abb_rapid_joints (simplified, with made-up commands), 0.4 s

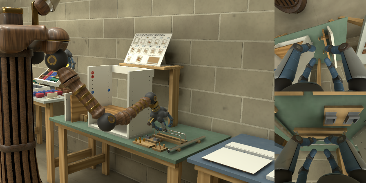R joints 42 36 -59 89 27 -72 -38, 859 -234 110, 56 14 -82, 38 83 40, 44, tips 0 -32 178, 32 0 179, 0 32 179, -32 0 179. L joints 104 83 -66 130 96 -102 -21, 423 551 458, 20 -1 -98, -69 71 -14, 50, tips 0 35 179, 35 0 179, 0 -35 179, -35 0 179. Torso joints 346. Base. Camera -459 -1976 726, 52 84 -16, 85 -52 2
T_ROB_R: MoveAbsJ [41.9,36.1,-58.7,89.1,27.4,-71.9,-38.4], v10, fine, tool0;
T_ROB_R: g_MoveTo 44.5;
T_ROB_R: Set_thumb [0.0,-31.9,178.4];
T_ROB_R: Set_index [32.2,-0.5,178.5];
T_ROB_R: Set_middle [-0.2,32.1,178.6];
T_ROB_R: Set_ring [-32.4,0.1,178.8];
T_ROB_L: MoveAbsJ [104.2,83.3,-65.5,129.9,96.0,-102.4,-20.6], v10, fine, tool0;
T_ROB_L: g_MoveTo 50.4;
T_ROB_L: Set_thumb [0.0,34.9,178.7];
T_ROB_L: Set_index [35.0,-0.5,178.5];
T_ROB_L: Set_middle [-0.2,-35.1,178.9];
T_ROB_L: Set_ring [-34.7,0.4,178.6];
Set_torso [346.4];
Set_base [0.0,0.0,0.0];

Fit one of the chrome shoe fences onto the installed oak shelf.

T_ROB_R: MoveAbsJ [41.4,36.2,-58.6,88.1,27.3,-71.2,-38.4], v20, fine, tool0;
T_ROB_R: g_MoveTo 43.4;
T_ROB_R: Set_thumb [0.0,-30.4,178.4];
T_ROB_R: Set_index [30.2,-0.4,178.6];
T_ROB_R: Set_middle [-0.2,30.3,178.6];
T_ROB_R: Set_ring [-29.7,0.0,178.8];
T_ROB_L: g_MoveTo 50.3;
T_ROB_L: Set_thumb [0.0,34.8,178.7];
T_ROB_L: Set_index [35.1,-0.4,178.5];
T_ROB_L: Set_middle [0.0,-35.1,178.2];
T_ROB_L: Set_ring [-34.2,0.3,178.7];
